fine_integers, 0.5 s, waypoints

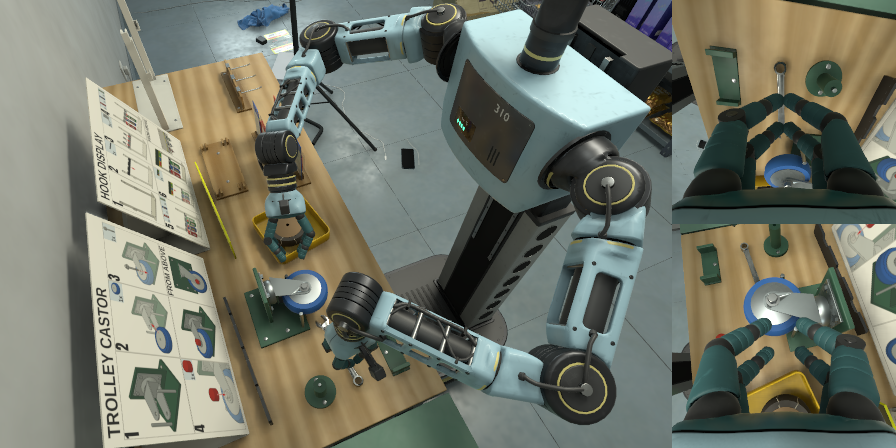R 504 -26 924, 14 64 -75, 98 -21 0, 24, tips 18 -20 131, 19 20 131, -19 20 131, -19 -19 131. L 472 213 905, 1 -1 -100, 99 12 0, 0, tips 19 7 131, 19 -8 131, -19 -7 132, -19 7 132. Base. Camera 596 440 1672, -23 -54 -81, -93 38 1
50364,-2606,92395,-20149,-16263,-7583,2443,1845,-2028,13127,1857,2035,13147,-1857,2029,13120,-1857,-1947,13088,47229,21324,90479,20742,23432,-67,0,1898,657,13111,1857,-752,13144,-1857,-680,13212,-1857,658,13205,0,0,0

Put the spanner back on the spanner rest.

50379,-2652,92408,-20181,-16250,-7485,2416,1848,-2026,13131,1857,2048,13137,-1857,1918,13052,-1857,-1910,13065,47217,21427,90836,20439,23113,-672,30,1897,438,12996,1857,-269,12921,-1857,56,12866,-1857,-13,12869,5,-4,1
